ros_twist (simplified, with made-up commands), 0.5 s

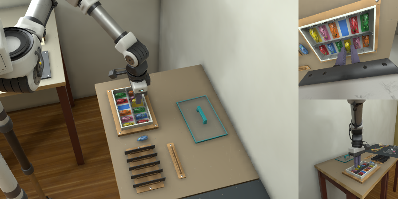R 605 53 39, 0 1 -100, 13 99 1, 16. Base. Camera 303 -786 1071, 25 60 -76, 93 -38 0

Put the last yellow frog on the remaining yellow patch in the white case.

twist: {linear: {x: 0.000, y: 0.000, z: -0.033}, angular: {x: 0.00, y: 0.00, z: 0.02}}
gripper: {position: 0.031}
cmd_vel: {linear: {x: 0.000, y: 0.000}, angular: {z: 0.000}}
